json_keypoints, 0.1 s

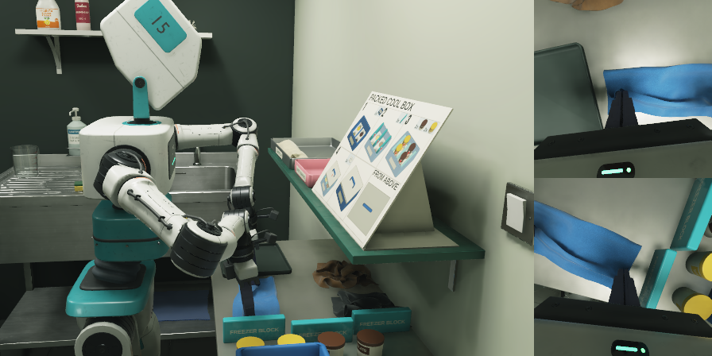R 345 -190 25, 14 2 -99, 18 -98 0, 1. L 372 31 22, 14 0 -99, 4 -100 0, 2. Base. Camera 259 -1348 673, 10 97 -24, 99 -10 1
{"right": {"points": [328.1, -193.3, 143.4, 342.7, -180.2, 24.6, 346.4, -200.6, 24.6]}, "left": {"points": [355.9, 30.6, 141.3, 372.7, 19.6, 22.4, 371.8, 41.8, 22.4]}, "base": [0.0, 0.0, 0.000]}

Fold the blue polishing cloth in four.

{"right": {"points": [330.0, -193.3, 139.1, 344.7, -180.1, 20.3, 348.2, -199.8, 20.3]}, "left": {"points": [356.7, 30.4, 139.9, 373.5, 20.6, 21.1, 372.7, 40.6, 21.0]}, "base": [-0.1, 0.0, 0.000]}
